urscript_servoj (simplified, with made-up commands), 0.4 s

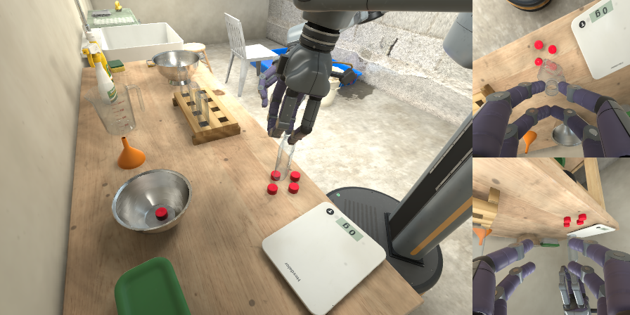R joints 58 34 -81 109 86 -31 -118, 557 204 146, 5 88 -47, -100 6 0, 57, tips 22 -39 176, 22 38 175, -22 38 176, -22 -38 176. L joints 39 96 -43 115 -94 77 133, 502 423 194, 16 6 -98, -36 93 0, 17, tips 22 18 176, 22 -18 176, -22 -8 172, -22 7 172. Torso joints 689. Camera 454 852 490, 25 -70 -67, -94 -35 2
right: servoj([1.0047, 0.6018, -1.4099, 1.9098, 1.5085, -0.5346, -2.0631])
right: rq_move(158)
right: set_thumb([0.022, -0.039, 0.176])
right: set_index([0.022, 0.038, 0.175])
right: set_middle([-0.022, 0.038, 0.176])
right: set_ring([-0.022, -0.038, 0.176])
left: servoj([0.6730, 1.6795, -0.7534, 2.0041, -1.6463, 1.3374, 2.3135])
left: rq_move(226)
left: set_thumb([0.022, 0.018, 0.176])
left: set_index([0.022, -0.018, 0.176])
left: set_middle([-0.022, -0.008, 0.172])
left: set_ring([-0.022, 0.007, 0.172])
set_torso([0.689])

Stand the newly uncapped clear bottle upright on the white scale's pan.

right: servoj([1.0284, 0.6505, -1.3749, 1.9614, 1.5562, -0.5735, -2.0636])
right: rq_move(157)
right: set_thumb([0.022, -0.038, 0.175])
right: set_ring([-0.022, -0.039, 0.176])
left: servoj([0.7941, 2.0081, -1.0327, 2.0296, -1.4588, 1.1237, 2.0755])
left: rq_move(251)
left: set_thumb([0.022, 0.011, 0.173])
left: set_index([0.022, -0.007, 0.172])
left: set_middle([-0.022, -0.008, 0.173])
left: set_ring([-0.022, 0.007, 0.173])
